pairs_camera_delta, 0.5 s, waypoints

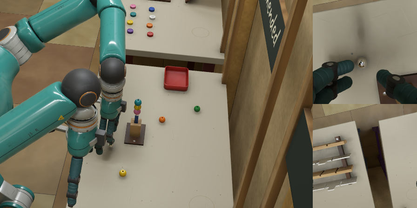R -153 145 1088, -8 74 67, 22 -64 74, 126, tips 0 -75 146, 12 74 147, -12 74 147. L -135 86 1531, -7 74 66, 28 -62 73, 28, tips 0 23 146, 12 -21 146, -12 -23 147. Base. Camera 1150, 8 -74 -66

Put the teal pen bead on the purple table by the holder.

R: position x=+0 y=+0 z=+0 | L: position x=+57 y=-104 z=-42 rotation rx=+0.9 ry=-11.9 rz=-10.7 grip=-1 thumb thumb_x=+0 thumb_y=+0 thumb_z=+0 index index_x=+0 index_y=+0 index_z=+0 | base forward=+0 left=+0 turn_left=+0.0
